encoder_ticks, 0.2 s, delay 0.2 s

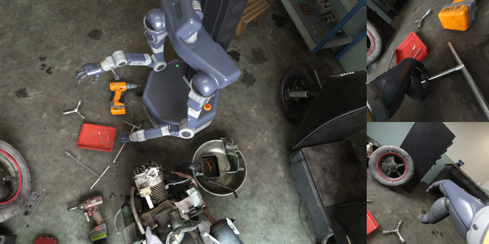R joints 73 2 -70 124 -9 -54 10, 510 -252 420, 55 -11 -83, 81 -17 56, 70, tips 14 5 125, 21 90 126, 4 90 125, -12 90 121, -27 90 109. L joints 23 19 -65 49 44 -25 -36, 448 28 8, 0 0 -100, -68 73 0, 0, tips 17 -38 106, 21 -55 108, 6 -45 63, -10 -41 57, -22 -41 51. Torso joints 22. Base. Camera 555 568 1641, -29 -25 -92, -83 54 11
2875,2070,1255,3455,1942,1437,2163,70,14,5,125,21,90,126,4,90,125,-12,90,121,-27,90,109,2312,2262,1303,2605,2554,1768,1640,0,17,-38,106,21,-55,108,6,-45,63,-10,-41,57,-22,-41,51,22,0,0,2048

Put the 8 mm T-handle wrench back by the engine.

2875,2069,1255,3455,1942,1438,2162,70,14,4,125,21,90,126,4,90,125,-13,90,121,-27,92,109,2401,2222,1300,2750,2444,1652,1685,1,19,-49,99,21,-44,101,6,-45,63,-10,-43,56,-21,-41,51,22,0,0,2048
